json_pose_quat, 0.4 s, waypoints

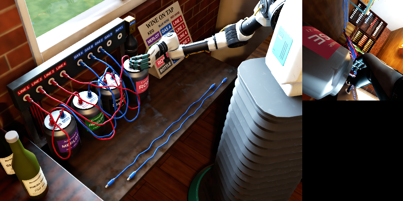R 518 -397 218, 99 -10 -10, 10 100 -1, 21, tips 15 29 124, 21 65 125, 4 65 125, -13 66 121, -28 67 109. Base. Camera 668 773 1187, -14 -68 -72, -98 19 1
{"arm": {"position": [0.518, -0.397, 0.218], "rotation": [0.670, 0.032, 0.741, -0.036], "gripper": 0.021, "thumb": [0.015, 0.029, 0.124], "index": [0.021, 0.065, 0.125], "middle": [0.004, 0.065, 0.125], "ring": [-0.013, 0.066, 0.121], "little": [-0.028, 0.067, 0.109]}, "base": [0.000, 0.000, 0.000]}

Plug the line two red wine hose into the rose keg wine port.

{"arm": {"gripper": 0.013, "thumb": [0.015, 0.033, 0.124], "index": [0.021, 0.061, 0.125], "middle": [0.004, 0.060, 0.125], "ring": [-0.013, 0.062, 0.121], "little": [-0.027, 0.061, 0.109]}}
